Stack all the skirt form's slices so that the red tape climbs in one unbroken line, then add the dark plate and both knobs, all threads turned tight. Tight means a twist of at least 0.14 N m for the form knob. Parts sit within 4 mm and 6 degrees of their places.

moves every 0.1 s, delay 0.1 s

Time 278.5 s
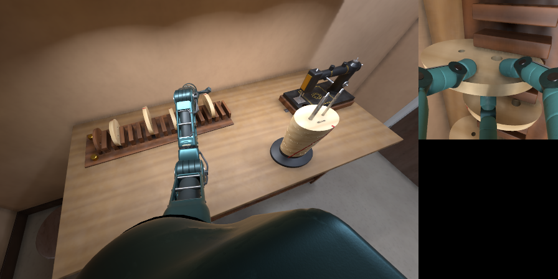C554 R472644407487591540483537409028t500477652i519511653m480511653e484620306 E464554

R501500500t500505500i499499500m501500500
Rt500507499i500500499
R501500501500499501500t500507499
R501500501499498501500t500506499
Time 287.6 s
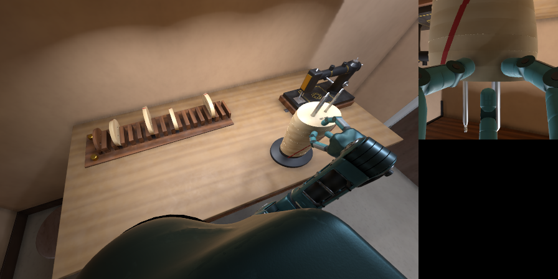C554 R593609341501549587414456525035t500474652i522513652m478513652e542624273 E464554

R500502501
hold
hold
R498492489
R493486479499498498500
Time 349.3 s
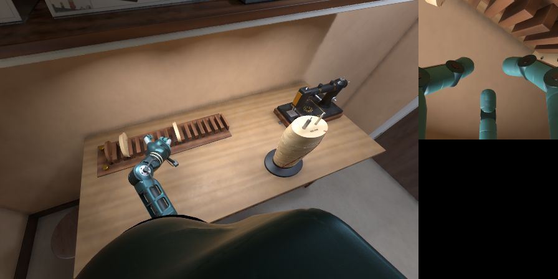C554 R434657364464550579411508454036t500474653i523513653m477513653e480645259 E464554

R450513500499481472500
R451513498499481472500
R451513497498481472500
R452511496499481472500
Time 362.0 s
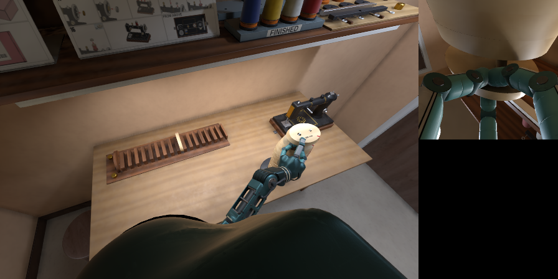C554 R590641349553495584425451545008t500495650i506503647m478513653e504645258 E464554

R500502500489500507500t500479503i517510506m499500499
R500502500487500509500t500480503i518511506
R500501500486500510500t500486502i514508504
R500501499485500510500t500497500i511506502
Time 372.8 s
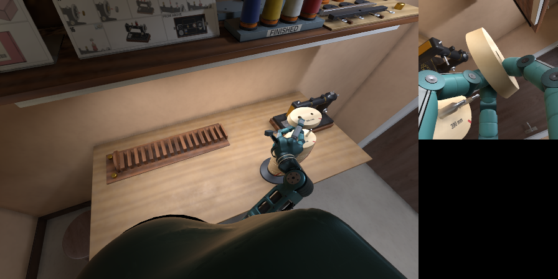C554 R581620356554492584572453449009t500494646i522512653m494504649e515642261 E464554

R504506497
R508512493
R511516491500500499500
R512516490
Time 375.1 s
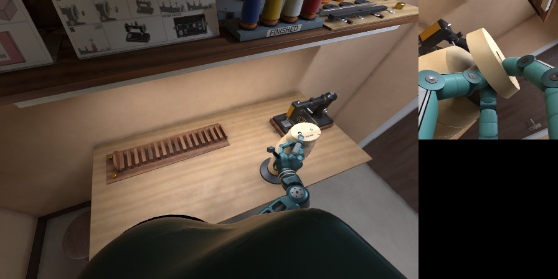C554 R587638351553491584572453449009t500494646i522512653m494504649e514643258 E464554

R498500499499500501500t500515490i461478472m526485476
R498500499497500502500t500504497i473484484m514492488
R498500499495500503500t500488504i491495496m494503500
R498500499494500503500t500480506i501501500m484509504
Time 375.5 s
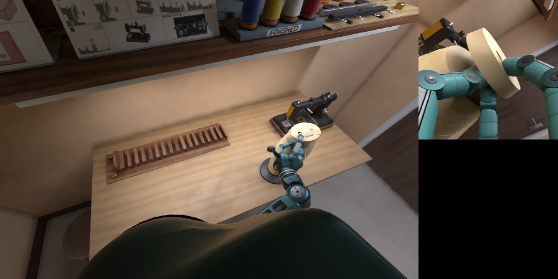C554 R587638351553494584573453450010t500493647i522513653m494504649e514643258 E464554

R499500498492500504500t500479506i501501499m482511504
R500500499491500505500t500484503m483510503
R501498500490500506500t500495501m493504501
R500498500489500506500m498501500
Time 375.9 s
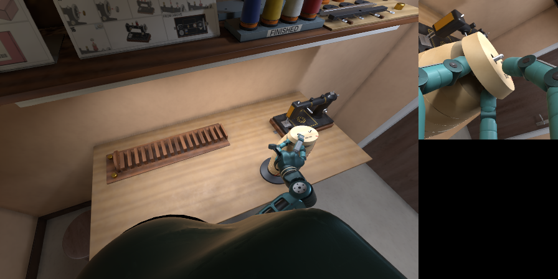C554 R587638351553507584576452456038t500470653i522513652m477513652e516642259 E464554

R500499500488500507500t500502499i498499500m501499500
R500498500487499507500t500509497i490494497m510494497
R500497499486499508500t500514494i483490492m517490492
R499496498486500508500t500512496i487492494m514492494
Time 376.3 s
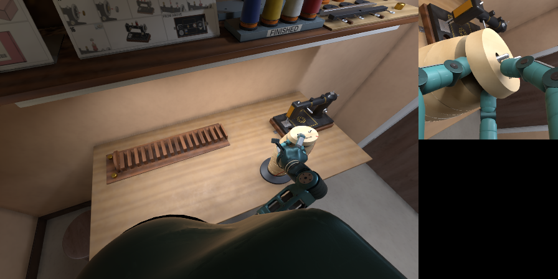C554 R587639350551528581581453466029t500475651i518510651m480512651e520640263 E464554

R497497496488500507500t500503499i495497498m505497498
R494497492490500506500t500500501i498499499m501499499
R492497489491500506500t500499501i498499500m499500500
R492498489492500505500t500498500i498499499
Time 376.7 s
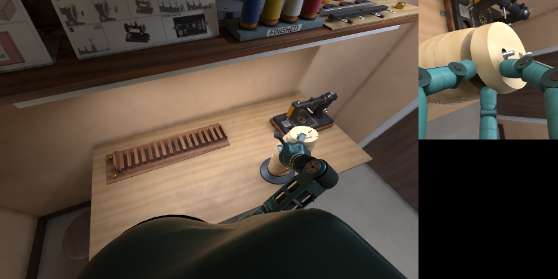C554 R585638348547546575586456473026t500477651i519511651m483510650e525637266 E464554

R496504494495500503500t500499500i501500500
R499511499t500497501i506503502m495503502
R501513503
R502510503
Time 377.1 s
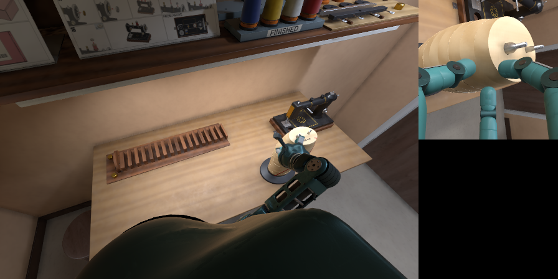C554 R584641346545553572587458476030t500475652i520511652m480511651e527636268 E464554

R501505502m498501501
Rt500499500
hold
hold
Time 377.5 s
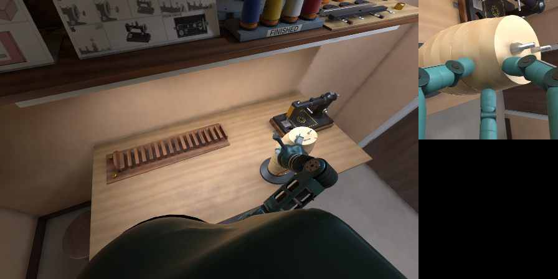C554 R585643347546552572587457476036t500474652i523513653m477513652e526636268 E464554

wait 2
R501500500
hold
R501500500
hold
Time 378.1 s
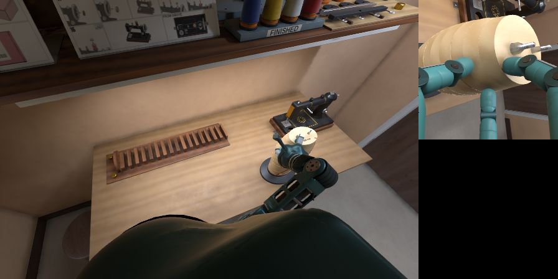C554 R585643347545552572587457476036t500474652i523513653m477513652e526636268 E464554

hold
R493493492
R482487485499499501500
R465489491498497502500
R450494504498496502500
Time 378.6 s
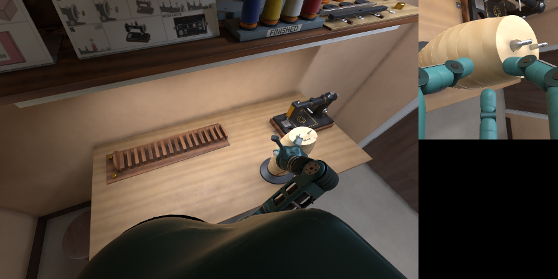C554 R580640343544554572588458477036t500474652i523513653m477513652e524637266 E464554

R437499512497494503500
R430502514496493504500
R427505513496493505500
R428507513496494505500
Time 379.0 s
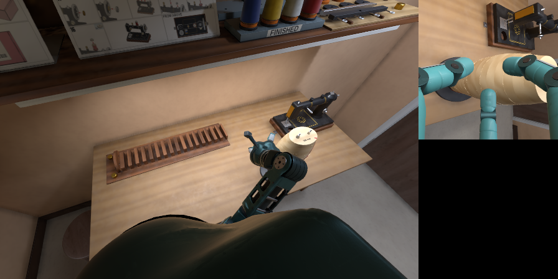C554 R552640347536559572591461487036t500474652i523513653m477513652e515641266 E464554

R428509514495493505500
R429511514495493505500
R429513515495493506500
R429513515495493506500
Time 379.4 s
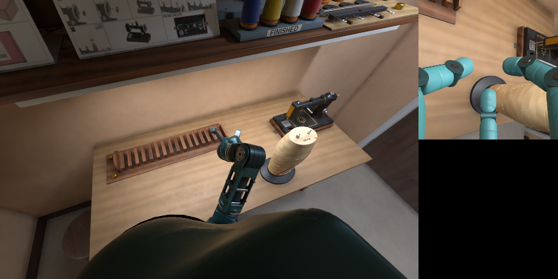C554 R521644353525566571594467497036t500474652i523513653m477513652e504643267 E464554

R429512513496493505500
R428511511496493505500
R427510509496493505500
R427508508496493505500
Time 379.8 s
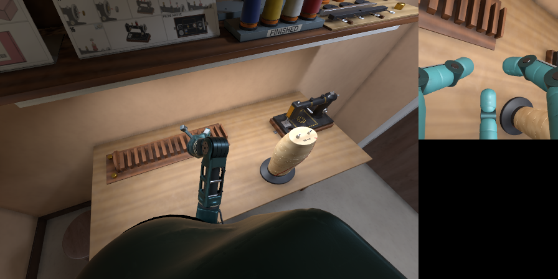C554 R490650358513572568596474508036t500474652i523513653m477513652e495644268 E464554

R427506506496493505500
R427505505497493505500
R427505504497494505500
R427505502497494505500
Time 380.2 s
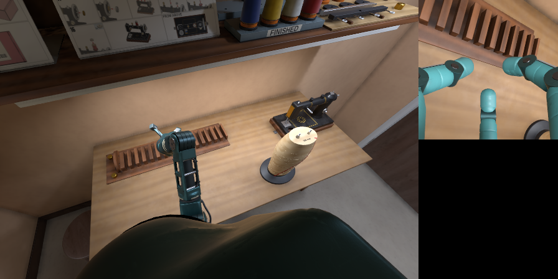C554 R459652360503577564596481519036t500474652i523513653m477513652e486642272 E464554

R426505501497494504500
R426506500497495504500
R426506500497495504500
R427506499497495503500
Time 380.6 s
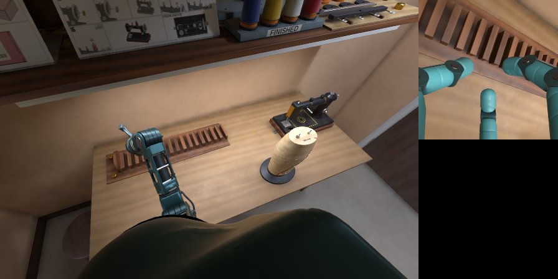C554 R427655360494580560596487526036t500474652i523513653m477513652e475639278 E464554

R426505498497496503500
R427504497498496503500
R429502495499496504500
R433500493499497504500
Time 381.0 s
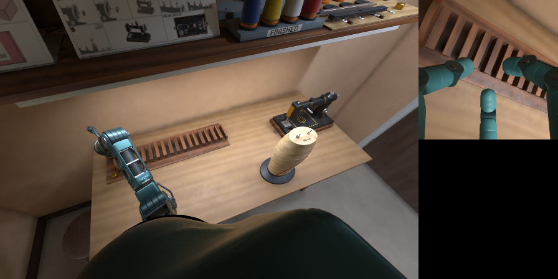C554 R395657358488582556594492532036t500474652i523513653m477513652e460631283 E464554

R447499493499498503500
R463499494499498502500
R481499498
hold
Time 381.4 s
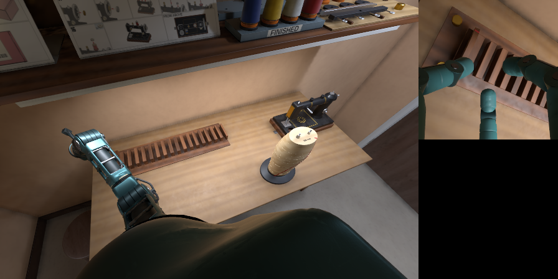C554 R375658355484582555594495535036t500474652i523513653m477513652e448623285 E464554

R501499501
hold
hold
hold
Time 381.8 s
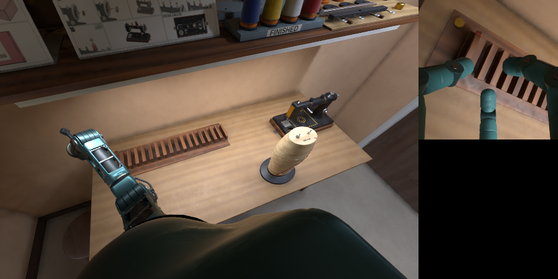C554 R374657355483582555593496535036t500474652i523513653m477513652e447622285 E464554

R500502500
R500506500e501506500
R500513500e501513500
R500519500e501519500
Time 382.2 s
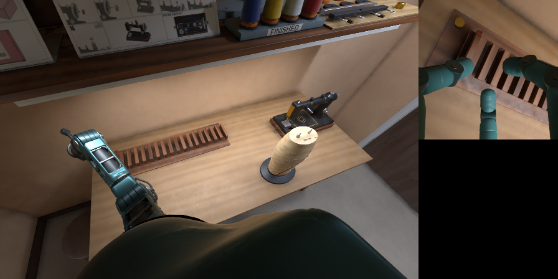C554 R374658355483582555593496535036t500474652i523513653m477513652e447621285 E464554

R500524500e501522500
R500527500e501523500
R500524500e501522500
R500520501e501521500
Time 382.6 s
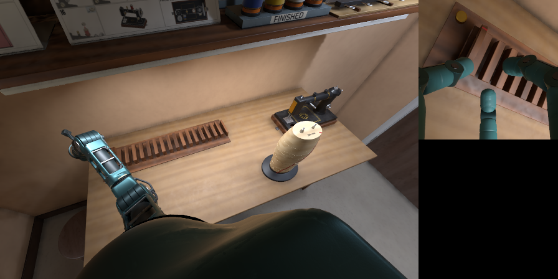C554 R374659355483582555593496535036t500474652i523513653m477513652e448621285 E464554

R500519500e500521500
R500520500e501522500
R500522500e501522500
R500522500e501522500
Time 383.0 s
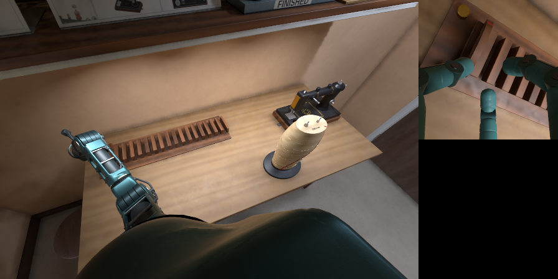C554 R374659355483582555593496535036t500474652i523513653m477513652e447621285 E464554

R500522500e501522500
R500521500e501522500
R500521500e500522500
R500521500e500522500
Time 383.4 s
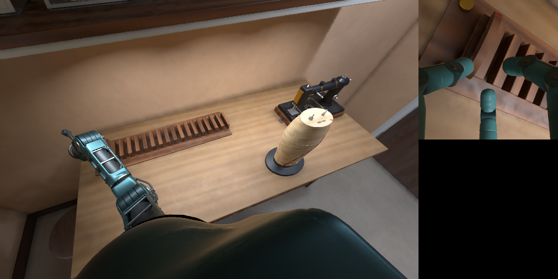C554 R374659355483582555593496535036t500474652i523513653m477513652e447621285 E464554

R500519500e500522500
R500513500e500519501
R500506500
hold
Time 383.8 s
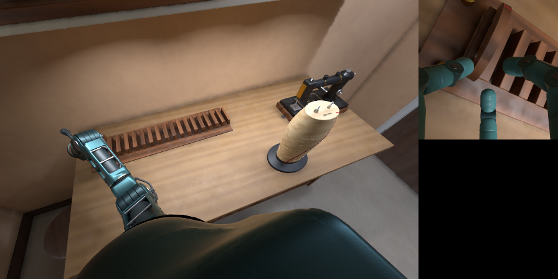C554 R374657355483582555593496535036t500474652i523513653m477513652e447622285 E464554

hold
hold
hold
R498505506495500500500
R496510510491500499500
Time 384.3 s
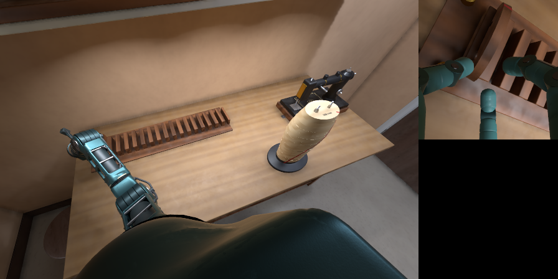C554 R374657355483582555593496535036t500474652i523513653m477513652e447622285 E464554

R496511511493500499500
R497512509
R498512507
R498511505500500500500
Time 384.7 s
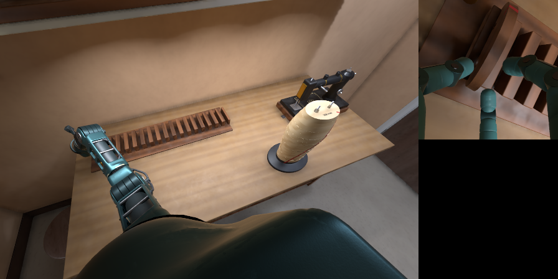C554 R373662359484587547593498536036t500474652i523513653m477513652e444615291 E464554

R499506503
R500502502
hold
hold
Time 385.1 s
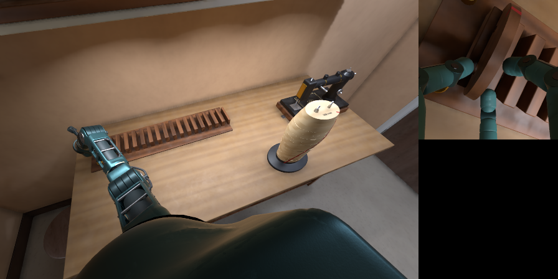C554 R372665361484587547593498536036t500474652i523513653m477513652e444614292 E464554

Rt500502500i497498500m502499500
Rt500504500i495497500m504498500
Rt500504500m504497500
Rt500504500i495497500m504497500
Rt500504500i495497500m504497500
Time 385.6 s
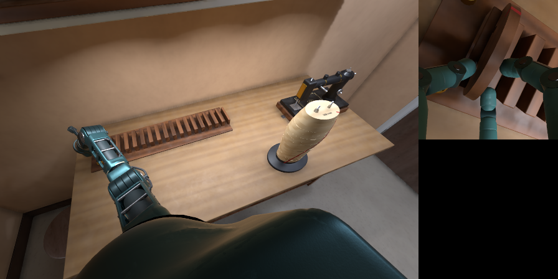C554 R372665361484587547593498536029t500477652i519511653m480511653e444613292 E464554

Rt500504500i495497500m504497500
R501500500500499500500t500504500i495497500m505497500
Rt500504501i495497500m505497500
Rt500499500i495497499m505497500
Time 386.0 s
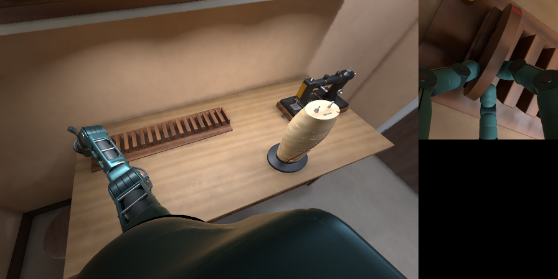C554 R372665361484587547593498536018t500481652i514508653m485509653e444614292 E464554

R500501500499500501500i494496499m505497500
R500501500i494496499m500500499
R500500500500499501500i494497499
R500500500t500502499i498499499m502499499
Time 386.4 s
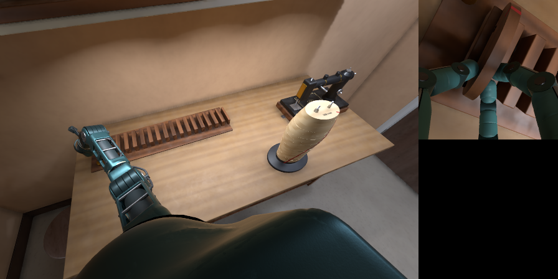C554 R372665361483587546593499536013t500479653i510506653m489506653e444614293 E464554

R501500500500499501500t500513494i485491489m517490491
Rt500524487i472484476m530483479
R500498500t500532480i465480466m534480469
R500490499i468481469m530482472
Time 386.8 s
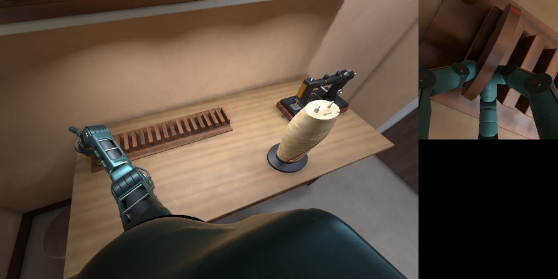C554 R373665361481587546593500538006t500480652i506503651m494503650e445614293 E464554

R500479498t500531481m531482470
R500467497502499501500i468481469
R502459497502500502500
R515458502502502505500
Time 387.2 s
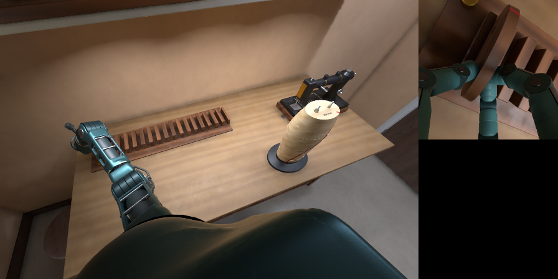C554 R373657360481586547592500538005t500481652i505503651m495503650e445615292 E464554

R532462509502503508500
R552472514502505512500
R564481517503506515500
R570486515503507515500
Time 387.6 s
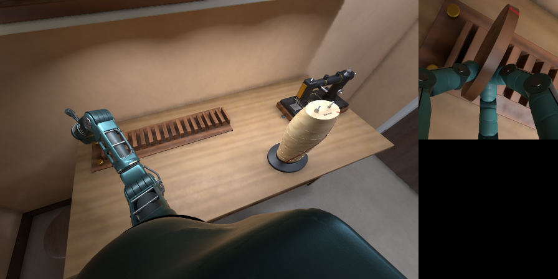C554 R385641363473582550593510534004t500481652i505503651m495503650e454622292 E464554

R571484512503508514500
R570482508504508514500
R570481506504509514500
R570480504504510514500
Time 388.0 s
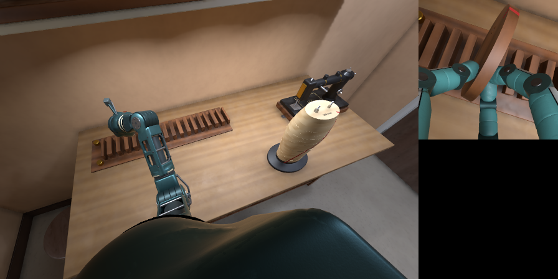C554 R414634368462572558592528525004t500481652i505503651m495503650e473633288 E464554

R570480503504510514500
R570480502504511514500
R570480500504512514500
R569480498505512514500
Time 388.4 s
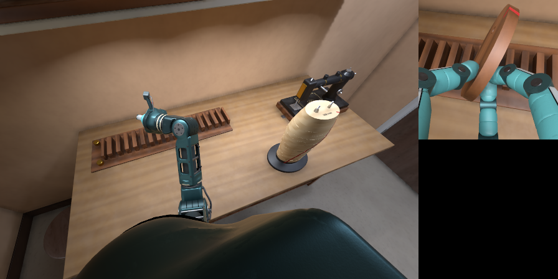C554 R443625370457560567588546514004t500481652i505503651m495503650e488639281 E464554

R569480496505513515500
R570481495505514515500
R570481495506514514500
R570480494506515514500
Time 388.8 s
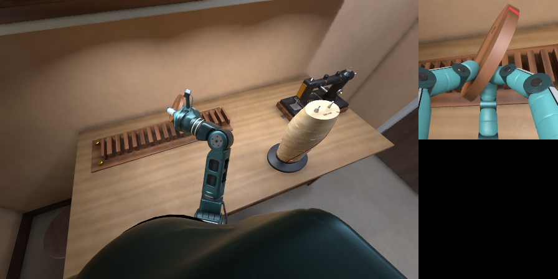C554 R472616368459546579577563503004t500481652i505503651m495503650e498642273 E464554

R569480493506515514500
R569480492506515514500
R569480492506515514500
R569481491506515513500
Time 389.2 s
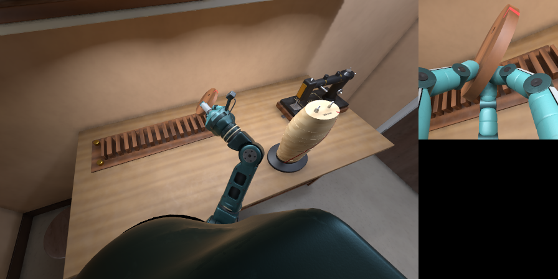C554 R502607365468532589563577495004t500481652i505503651m495503650e505643268 E464554

R569480490506514513500
R568480489506513513500
R568480489506513513500
R568480488507513513500
